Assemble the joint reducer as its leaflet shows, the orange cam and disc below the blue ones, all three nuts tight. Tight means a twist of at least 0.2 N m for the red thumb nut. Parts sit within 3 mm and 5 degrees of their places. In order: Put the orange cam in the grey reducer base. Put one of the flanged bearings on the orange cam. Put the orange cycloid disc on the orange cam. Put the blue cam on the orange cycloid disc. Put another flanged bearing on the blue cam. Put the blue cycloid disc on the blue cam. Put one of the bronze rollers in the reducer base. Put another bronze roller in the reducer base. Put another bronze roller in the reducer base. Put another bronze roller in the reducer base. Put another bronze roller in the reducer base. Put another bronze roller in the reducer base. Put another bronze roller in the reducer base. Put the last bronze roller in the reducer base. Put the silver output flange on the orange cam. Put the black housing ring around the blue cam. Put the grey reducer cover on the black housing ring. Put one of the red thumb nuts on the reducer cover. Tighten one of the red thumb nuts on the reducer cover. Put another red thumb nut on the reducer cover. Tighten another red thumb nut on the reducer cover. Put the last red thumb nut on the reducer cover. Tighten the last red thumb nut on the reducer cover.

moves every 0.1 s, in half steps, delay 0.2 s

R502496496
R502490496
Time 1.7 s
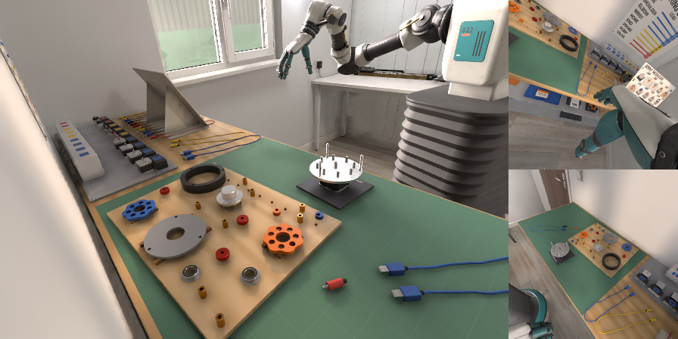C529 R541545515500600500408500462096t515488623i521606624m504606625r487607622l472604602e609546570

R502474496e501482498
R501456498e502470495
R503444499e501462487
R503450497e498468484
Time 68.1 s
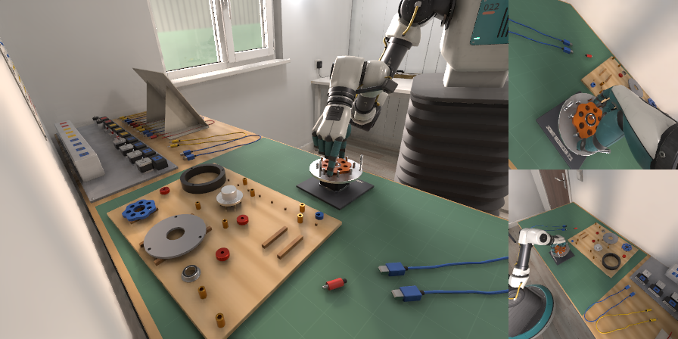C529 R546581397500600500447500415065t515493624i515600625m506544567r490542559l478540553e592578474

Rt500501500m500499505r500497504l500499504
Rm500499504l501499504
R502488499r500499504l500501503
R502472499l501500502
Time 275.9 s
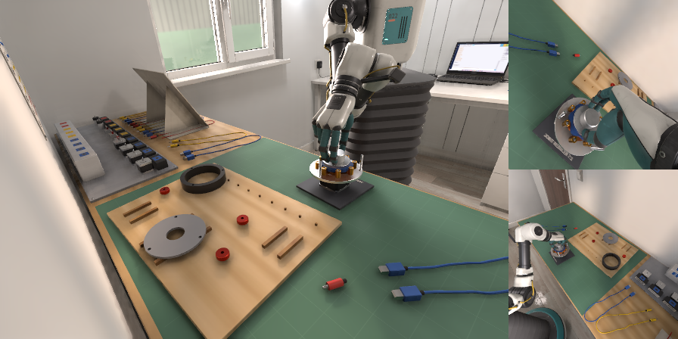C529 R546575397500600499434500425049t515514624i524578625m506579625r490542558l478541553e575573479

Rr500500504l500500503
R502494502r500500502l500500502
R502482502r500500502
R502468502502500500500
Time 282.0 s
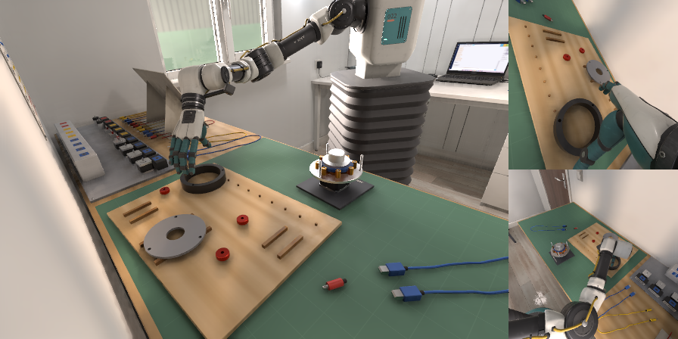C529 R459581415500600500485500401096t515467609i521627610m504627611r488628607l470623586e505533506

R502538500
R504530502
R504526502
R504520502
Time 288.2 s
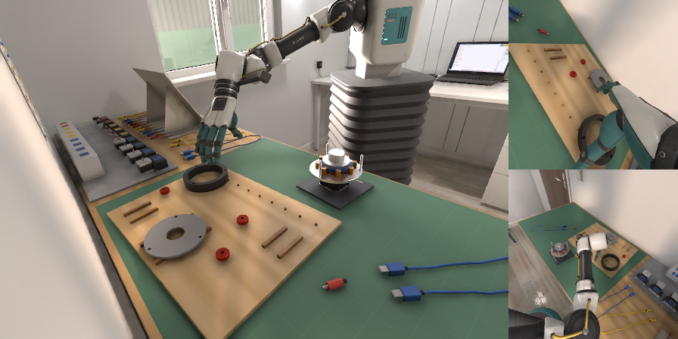C529 R477574411500600500466500406096t515467609i521626610m504628611r487628607l470622587e503531513

R440522519500494500500
R448524517500494500500
R462530514
R478538510498498502500
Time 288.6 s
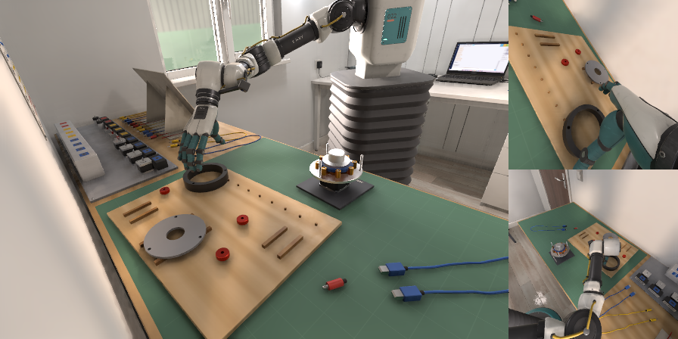C529 R464579415501600500471501404096t515467609i521626610m504628611r487628607l470622587e503531512

R492540506
R498538504
R502532502
R504528502
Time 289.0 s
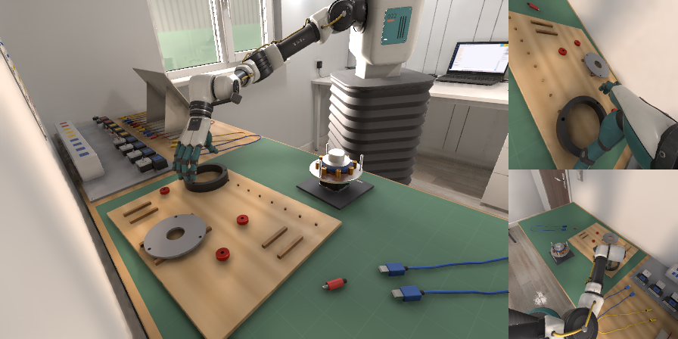C529 R460589416500600500472500404096t515467609i521626610m504628611r487628607l470622587e506536510

R504520502
R504514502
R502506502
hold
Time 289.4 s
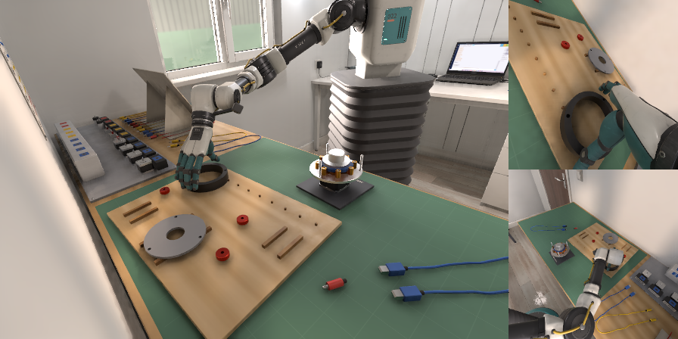C529 R461593416500600500472500404096t515467609i521626610m504628611r487628607l470622587e508540509

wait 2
Rt500504504i500496504m500494504r500494504l501495505
hold
Rt500504504i500495504m500495504r500495504l501495505
Rt500498498i500494504m500496503r500496503l500494505
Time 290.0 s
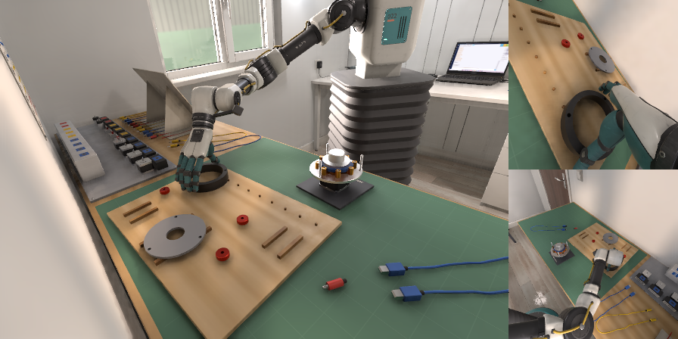C529 R461594416500600500472500404096t515468611i521624613m504623614r488623610l472617592e508540509

Ri500494504m500496503r500496503l500495504
Ri500495504m500495504r500496503l500494504
Ri500495503m500496503r500496503l500491506
Ri500495503m500495503r500496503
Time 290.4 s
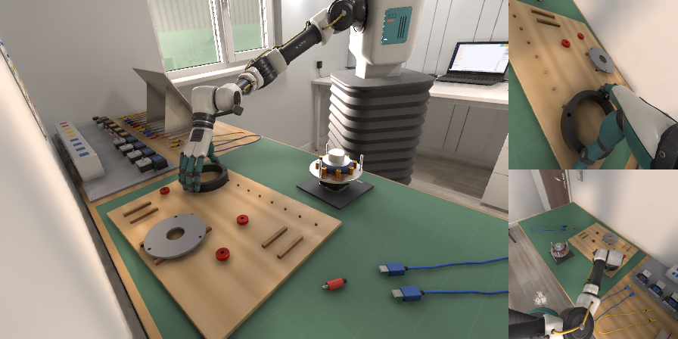C529 R460594416500600500472500404096t515467609i521617617m504618618r488619614l473608600e508540509

Ri500499500m500495503r500496503
Rm500495503r500495503l500496502
Rm500495503r500495503
Rt500504503i500497502m500499500l500506496
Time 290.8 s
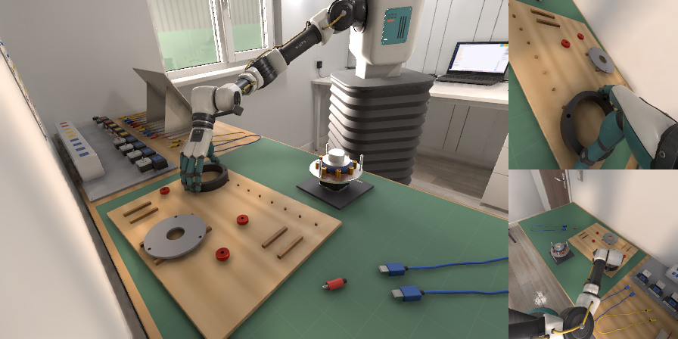C529 R461594416500600500472499404096t515467609i521615618m504614621r488614617l472601604e508540509

Rt500512508i500492504m500497500
Rt501520511i500487505m500494500r500499501
Rm500493501
R502496500500500500500t499512504i499486504m500490501r500495502
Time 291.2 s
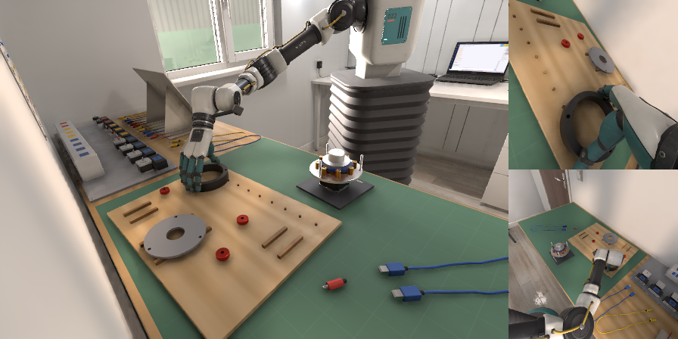C529 R461594416500600500472500404096t516471614i521614620m504613622r488610620l472605601e508540509

Rt497510503i499483505m500488502r500493502
Rt496510503m500487502
R504496500t495510503i500482506
Rt494509503m501486503r501493502
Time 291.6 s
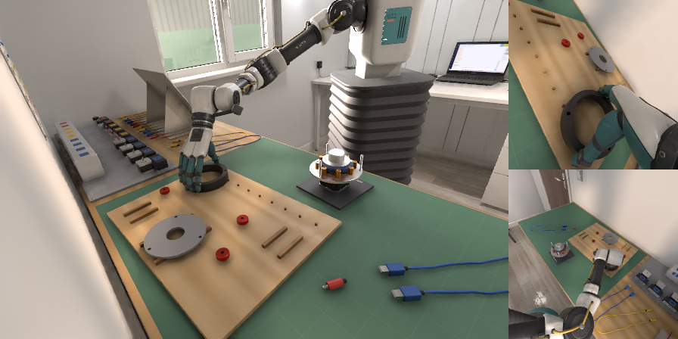C529 R460594416500600500472500404096t517477617i521615619m504614621r487611620l472606600e508540508

hold
Rt494508502
R504492502
R504486502t493507501r502493502
R504472502
R504454500
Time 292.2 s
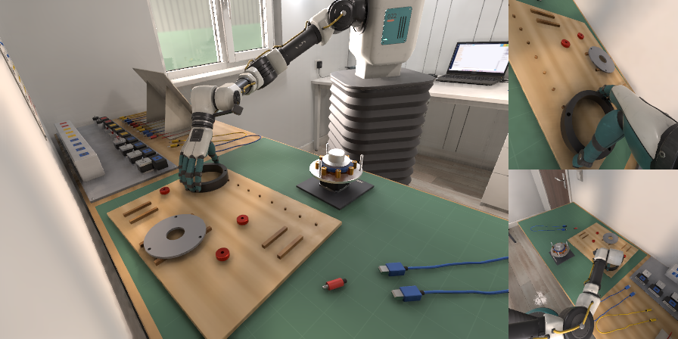C529 R461593416500600500471500404096t516477617i522614619m504614621r487611620l472606600e508540509

R510438500500504500500i499481506m501485503r501492502
R522428498500508500500
R550428491500512500500
R576434485500516500500
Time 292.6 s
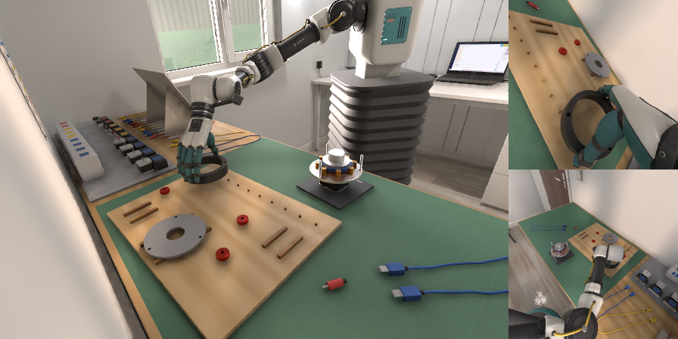C529 R462583415500600500469500405096t516477617i522615619m504614622r488611620l472606600e504533512

R596448479500518500500
R602460477500518500500t495506502i498480506m501484503
R606468475500518500500
R606470475500516500500
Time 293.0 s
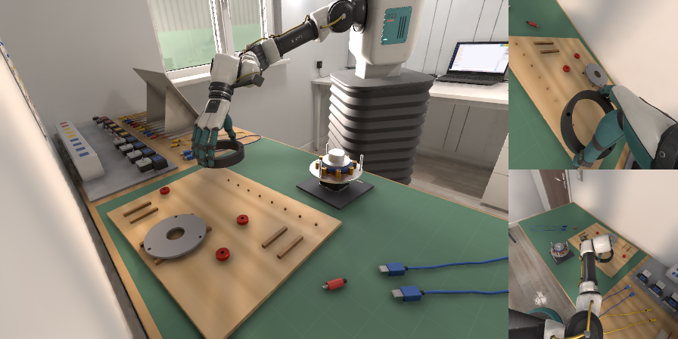C529 R482572411500600500456500410096t516476617i522614619m504614622r488610620l472606600e503531514

R606472475500516500500
R606474473500516500500
R608478473502518500500
R610482473502516500500
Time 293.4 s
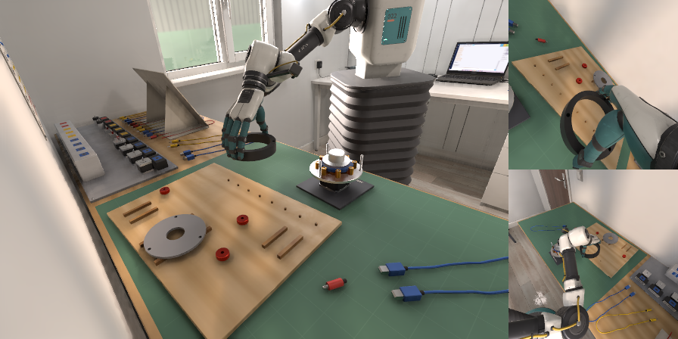C529 R503567405500600499445499416096t516475617i522613619m504613622r488610620l472606600e517552502

R610484473502516500500
R606486475502516500500
R596490479502514500500
R588494481500512500500
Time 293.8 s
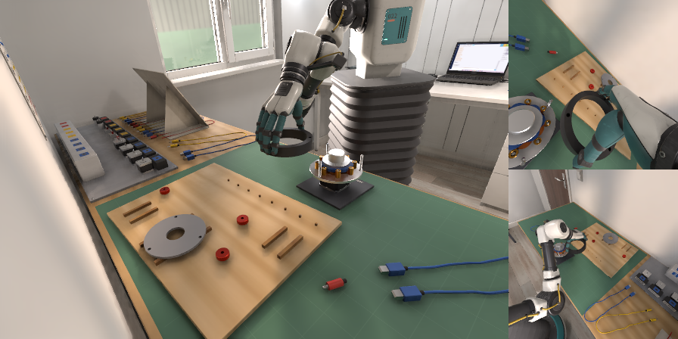C529 R525565400500600500435500424096t516475617i522613619m504613622r488610620l472606600e545566483

R574496485500510500500
R562494487500508500500
R548494489502508500500
R538494492
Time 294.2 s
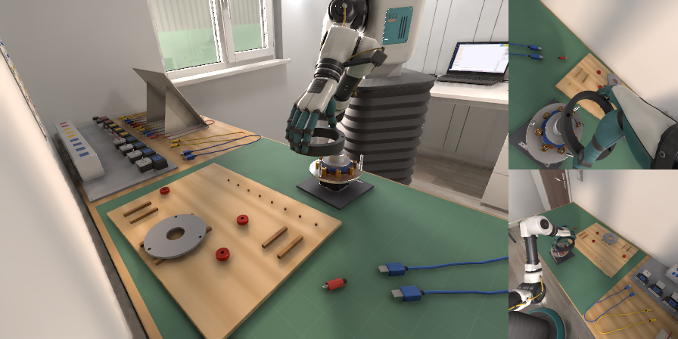C529 R539565397500600500430500429096t516475617i522613619m504613622r488610620l472606600e567569474

R522496496500502500500
R510496500t496508502i498482505r502493502
hold
hold
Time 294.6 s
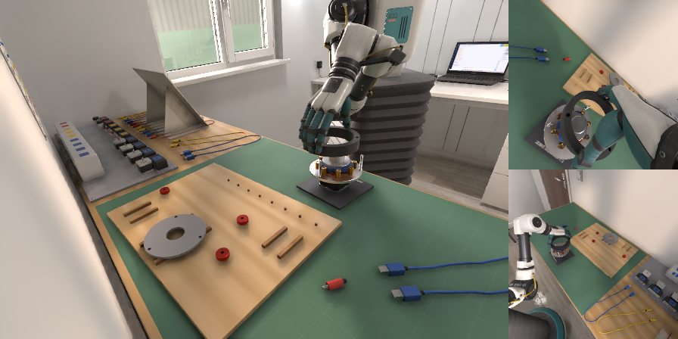C529 R543565396500600500429500430096t516475617i521613619m504613622r488610620l472606600e573568472

hold
R502494502
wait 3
Ri498481505m501486502r502492502
hold
hold
R512500502
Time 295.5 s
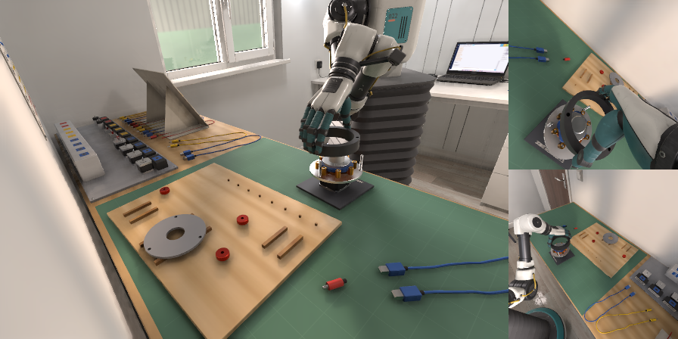C529 R543565396500600500429500430096t517476617i521613619m504613622r488610620l472606600e573568472

R522506502500498500500
R524512502
R518512502500498500500
R510512502
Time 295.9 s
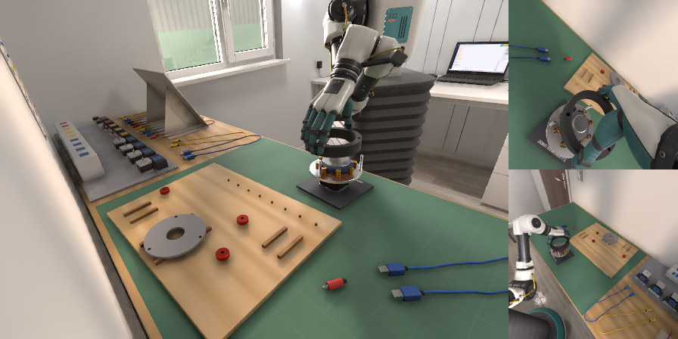C529 R546567396500600500429500429096t517476617i521613619m504613622r488610620l472606600e576569473

R506508502
hold
hold
hold
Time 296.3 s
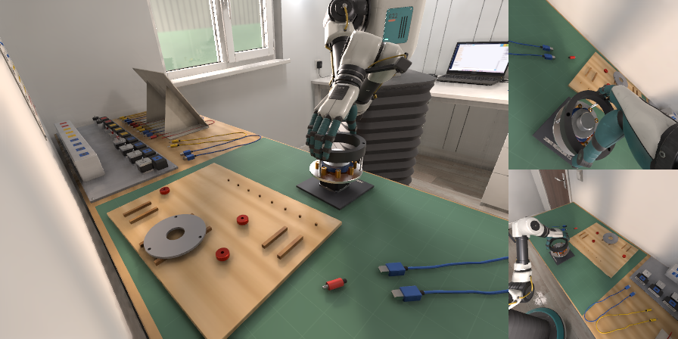C529 R547569396500600500430500429096t517476617i521613619m504613622r488610620l472606600e577570475

R502496502
R502498502
R502500502
R502500502
R502500502
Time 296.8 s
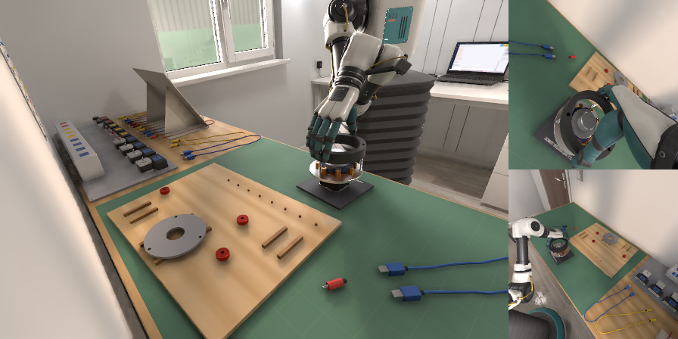C529 R547570396500600500430500429096t517476617i521613619m504613622r488610620l472606600e577570475

R504500502
R502500502
R502502502
R502504502
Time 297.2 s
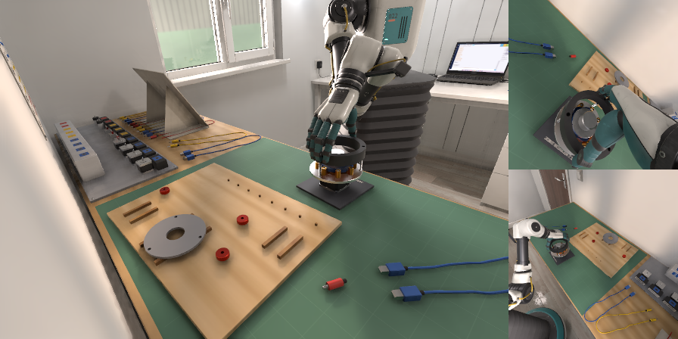C529 R547571396500600500430500429096t517476617i521613619m504613622r488610620l472606600e577571476

R502506502
R502506502
R502506502
R502506502
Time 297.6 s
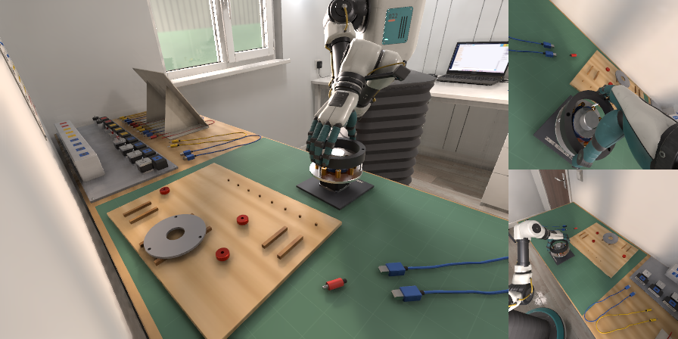C529 R547573396500600500430500429096t517476617i521613619m504613622r488610620l472606600e577571477

R502506502
R502506502
R502506502
R504506502
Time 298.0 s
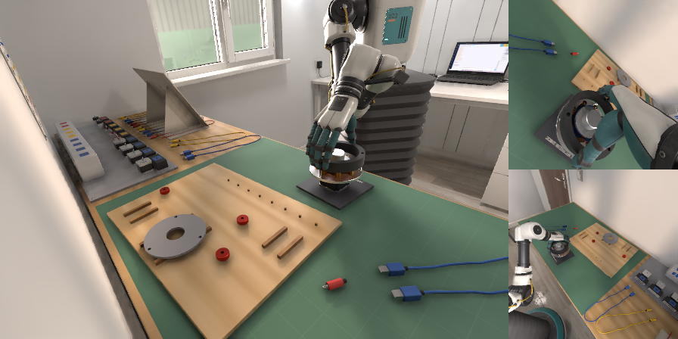C529 R547576396500600500430500429096t517476617i521613619m504613622r488610620l472606600e577572478

R504506502
R502506502
R502506502
R502506502
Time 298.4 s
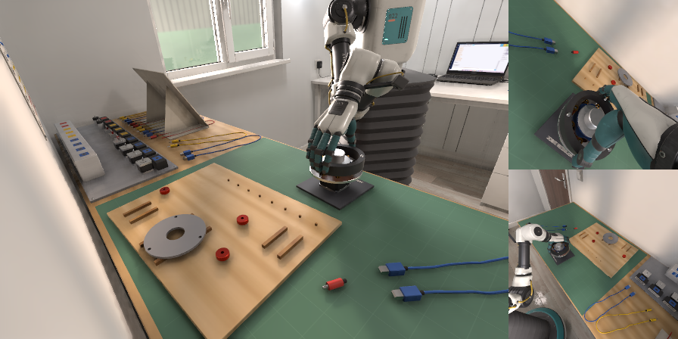C529 R547579396500600500430500429096t517476617i521613619m504613622r488610620l472606600e578573479

R502506502
R502506502
R502502502
R502500502
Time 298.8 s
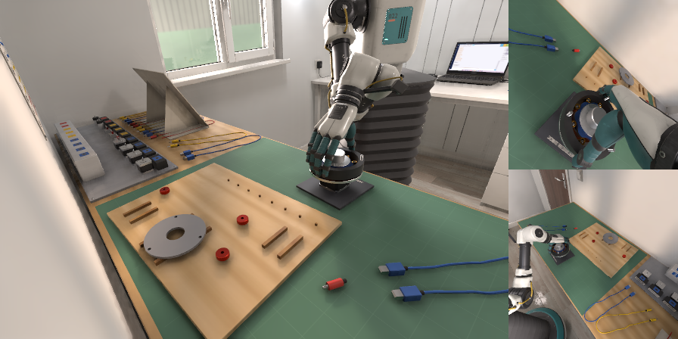C529 R547581396500600500430500429096t517476617i521613619m504613622r488610620l472606600e578574480

hold
hold
R502498502t497507503i499490503m501493501r501496501
Rt500499500i500500501m500499500r500499500
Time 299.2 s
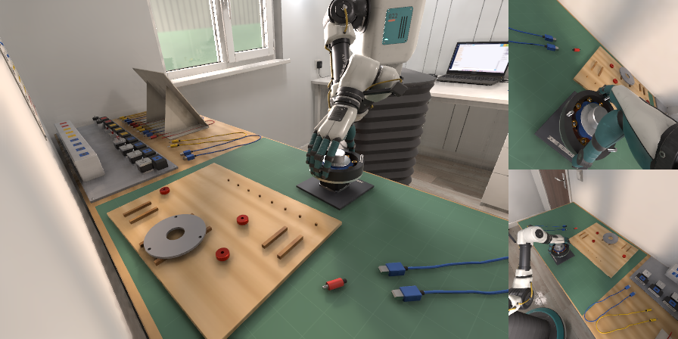C529 R547581396500600500430500429096t517476617i521613619m504613622r488610620l472606600e578574481

Rt498498499i500502499m500502499r500502499l500502499
Rt500497497i500503497m500504497r500504497l500505497
Rt500494495i500507494m500507494r500512492l499511491
Rt498495495i499509493m500509493r500511492l499510492
Rt496497497i499505497m500506496
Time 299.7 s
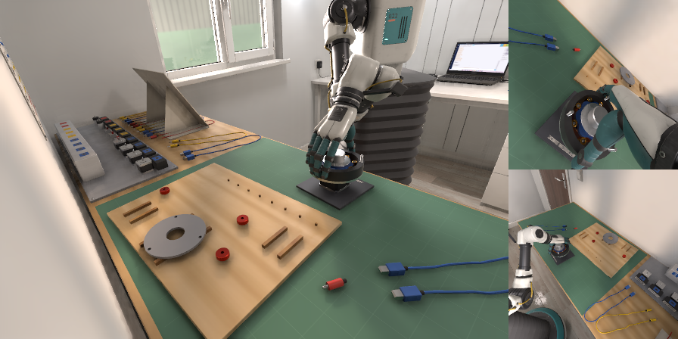C529 R547581396500600500430500429096t518471614i522618616m504618619r488615617l472612597e577574481

Rt498501500i500500501m500502498r500503498l500504496
R502484502t500503502i500498502m500499500
R504462502l500501499
R496436500
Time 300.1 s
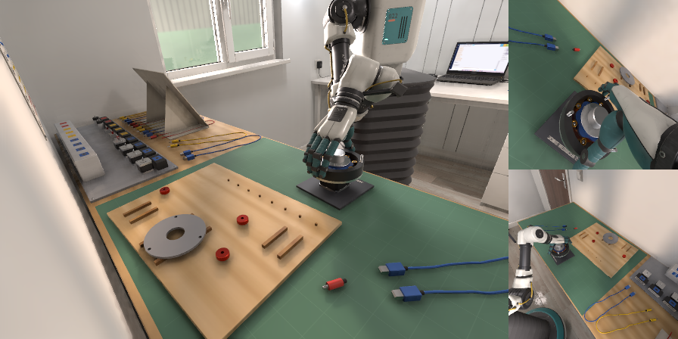C529 R547581396500600500430500429096t515469611i521623613m504623614r488623611l471619591e577574480

R484420500
R454428497
R420454493498502502500
R394478491
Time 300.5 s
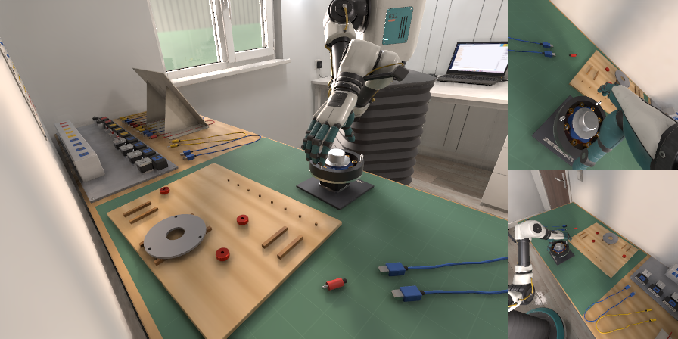C529 R544569396500600500430500429096t515471613i521622614m504623614r488623611l471619590e573569474

R384496491
R384500491498502502500
R388502491
R388500491498502502500
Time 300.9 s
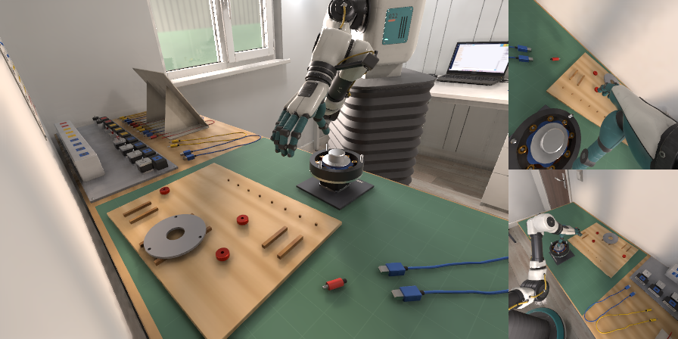C529 R519566393499600499429499430096t515471613i521622614m504623614r488623611l471619590e551564475

R386498489498502502500
R386498489
R386498489498502502500
R390496491
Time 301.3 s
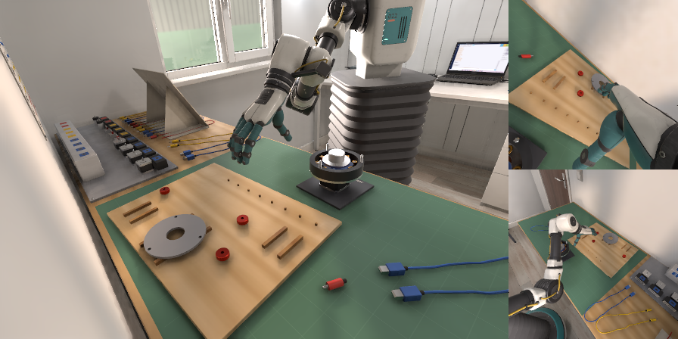C529 R499566391499600499428499430096t515471613i521622614m504623614r488623611l471619590e536555476

R398494491498502504500
R412494493
R432496495
R458496498498500502500
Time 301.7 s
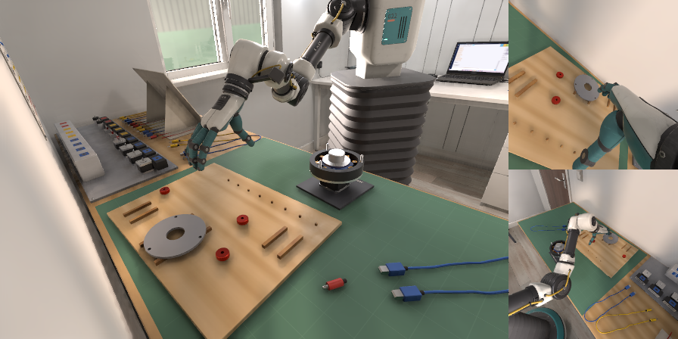C529 R474566388498600499427498431096t515471613i521622614m504623614r488623611l471619590e529545473

R482496498
R498496500
hold
hold
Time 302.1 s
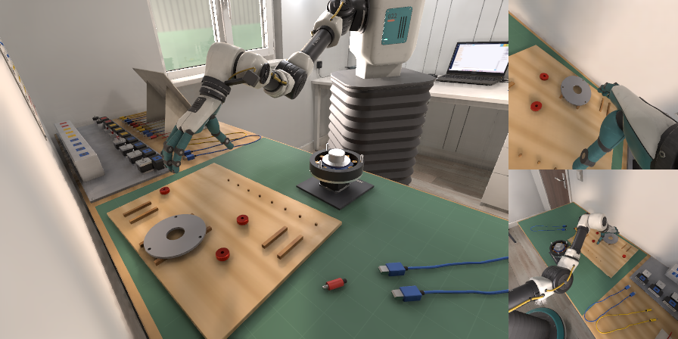C529 R468566387498600498427497432096t515471613i521622614m504623614r488623611l471619590e528542470

hold
hold
B503499500
B510494501
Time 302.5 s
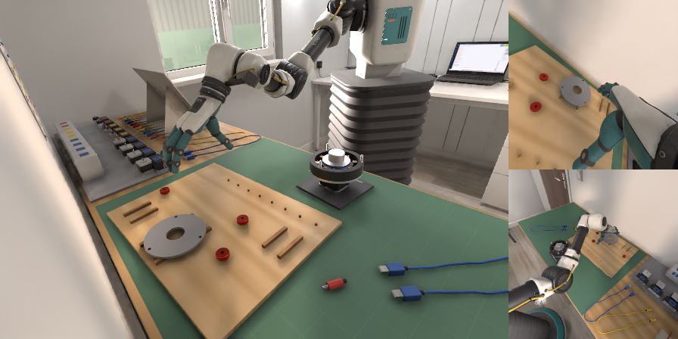C529 R468566387498600498427497432096t515471613i521622614m504623614r488623611l471619590e528542471

B520488501
B529483502
B536479502
B539477503
